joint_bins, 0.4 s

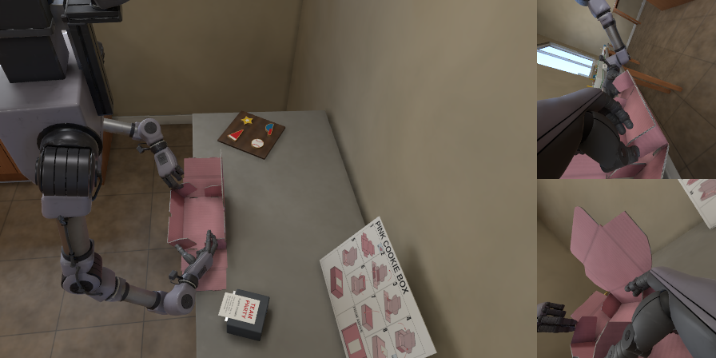R joints -15 7 57 -65 73 121, 279 -101 76, -15 98 -14, 98 17 11, 96, tips 15 -12 123, 26 105 125, 5 107 125, -11 40 66, -27 38 60. L joints -35 20 107 -106 53 52, 251 154 97, 51 -14 -85, 10 99 -10, 27, tips 15 -26 124, 22 -68 125, 5 -68 126, -11 -40 66, -27 -38 59. Torso joints 579. Base. Camera 266 -819 1252, 22 61 -76, 97 -24 8

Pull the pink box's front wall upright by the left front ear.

128 128 128 128 128 128 255 128 128 128 128 128 128 128 128 128 128 128 128 128 128 128 131 125 122 129 129 124 70 128 128 128 128 128 128 128 128 128 128 128 128 128 128 128 128 128 128 128
